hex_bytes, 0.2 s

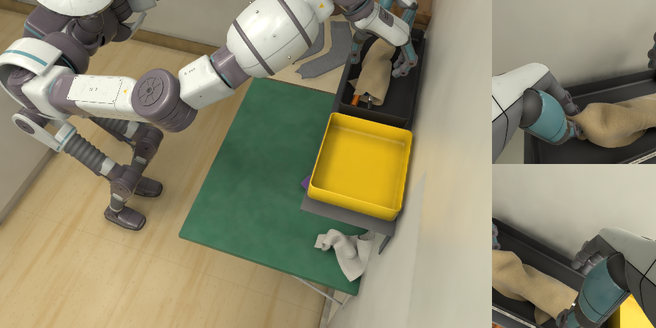R 306 679 757, 4 99 11, 95 0 -31, 79, tips 21 8 153, 30 108 155, 6 108 155. L 387 753 927, -14 85 -51, -92 8 38, 0, tips 19 -49 153, 30 -63 155, 5 -62 155. Base. Camera 1918, -1 83 56, 100 1 0

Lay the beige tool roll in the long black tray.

80080080080080080054C8008008008008008008008008007E07F57EC800800800FFF800800800800800800800800800800800800
